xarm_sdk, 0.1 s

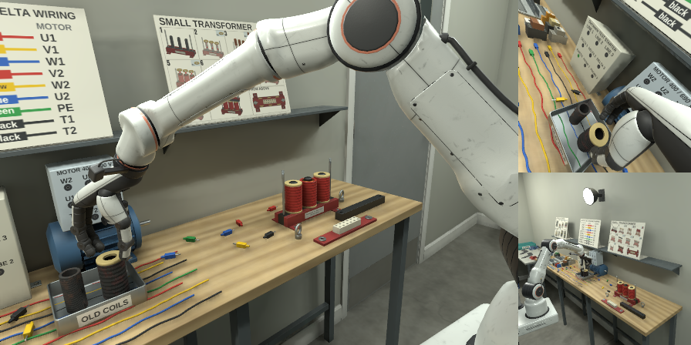R 656 460 964, -1 -1 -100, 79 61 -1, 64, tips 21 24 177, 33 109 178, 9 109 178, -14 57 94, -30 56 84. Camera -58 477 1300, 84 -47 -27, -49 -87 -4
arm.set_servo_cartesian([656.0, 459.7, 964.0, -179.4, 0.0, 127.7])
arm.set_gripper_position(397)
arm.move_thumb(21.3, 23.7, 177.0)
arm.move_index(33.3, 108.9, 178.4)
arm.move_middle(8.7, 108.6, 178.1)
arm.move_ring(-14.0, 57.1, 93.8)
arm.move_little(-30.1, 55.6, 84.5)

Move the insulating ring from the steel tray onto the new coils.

arm.set_servo_cartesian([656.1, 459.4, 954.3, -179.5, 0.1, 127.7])
arm.set_gripper_position(343)
arm.move_thumb(21.3, 27.8, 176.9)
arm.move_index(33.3, 102.6, 178.4)
arm.move_middle(8.7, 103.4, 178.1)
arm.move_ring(-14.1, 57.4, 94.3)
arm.move_little(-29.5, 55.5, 84.8)
